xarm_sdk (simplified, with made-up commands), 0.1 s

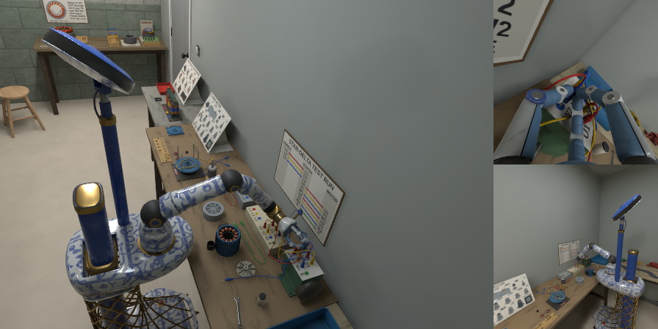R 667 -241 192, 28 -95 -14, -93 -30 19, 4, tips 0 -13 146, 6 6 143, -5 7 143. Base. Camera -59 -966 1302, 37 71 -59, 92 -39 11
arm.set_servo_cartesian([666.7, -240.8, 192.1, 126.8, -76.2, -19.5])
arm.set_gripper_position(24)
arm.move_thumb(0.0, -13.0, 145.7)
arm.move_index(5.8, 6.2, 143.3)
arm.move_middle(-5.3, 6.5, 143.5)
base.move(0.0, 0.0, 0.0)

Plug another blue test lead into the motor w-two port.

arm.set_servo_cartesian([666.4, -241.7, 191.0, 124.5, -76.7, -17.3])
arm.set_gripper_position(0)
arm.move_thumb(0.0, 3.2, 137.3)
arm.move_index(-8.4, -4.9, 132.9)
arm.move_middle(8.8, -4.6, 132.3)
base.move(0.0, -0.1, 0.0)
